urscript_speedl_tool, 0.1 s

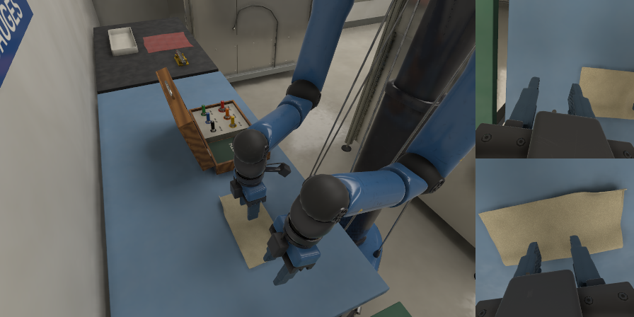R 25 610 440, 0 100 0, -38 0 93, 42. L 76 562 253, -26 96 -8, -32 -1 95, 42. Base. Camera 691, -1 69 72, 100 1 0

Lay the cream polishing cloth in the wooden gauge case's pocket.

speedl(in_tool([0.000, 0.000, 0.000, 0.00, 0.00, 0.00]), a=5) # right
rq_move(140) # right
speedl(in_tool([0.004, -0.026, -0.035, 0.17, 0.21, -0.44]), a=5) # left
rq_move(141) # left
set_base([0.000, 0.000, 0.00])
